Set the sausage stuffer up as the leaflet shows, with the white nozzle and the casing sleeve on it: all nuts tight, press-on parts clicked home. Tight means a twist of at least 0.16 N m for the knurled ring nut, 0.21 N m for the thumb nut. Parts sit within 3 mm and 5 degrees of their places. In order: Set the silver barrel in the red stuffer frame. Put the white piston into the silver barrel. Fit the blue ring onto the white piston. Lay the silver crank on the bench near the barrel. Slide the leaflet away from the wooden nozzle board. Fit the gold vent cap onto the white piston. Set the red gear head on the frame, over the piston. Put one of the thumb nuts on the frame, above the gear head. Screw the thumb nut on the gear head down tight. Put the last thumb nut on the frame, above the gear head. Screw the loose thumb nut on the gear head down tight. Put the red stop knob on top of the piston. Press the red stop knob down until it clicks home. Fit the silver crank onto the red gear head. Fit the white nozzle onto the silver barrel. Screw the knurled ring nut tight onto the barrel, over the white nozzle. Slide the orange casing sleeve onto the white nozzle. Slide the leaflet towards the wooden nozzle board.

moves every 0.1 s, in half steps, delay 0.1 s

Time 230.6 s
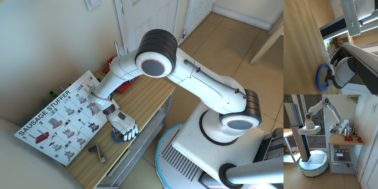C559 R465709309486588455596500472010t524545654i525589657m509562606r486557593l469555584e507572327

R502502499
R502506499
R503508501
R503508501
R502506499
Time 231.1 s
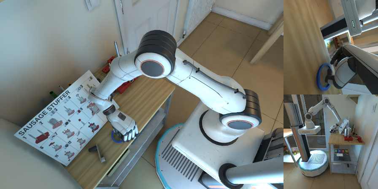C559 R465710309486588455596501472010t524545654i525589657m509562606r486557593l469555584e506573328

R502506499
R502506499
R503498501
hold
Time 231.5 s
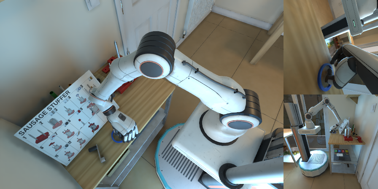C559 R465711309486588455596501472009t524545654i525589656m509562606r486557593l469555584e506574328

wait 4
Rt500505500i500497500
Rt500506500i500496500
Ri501495500
Rt500503500i501495500
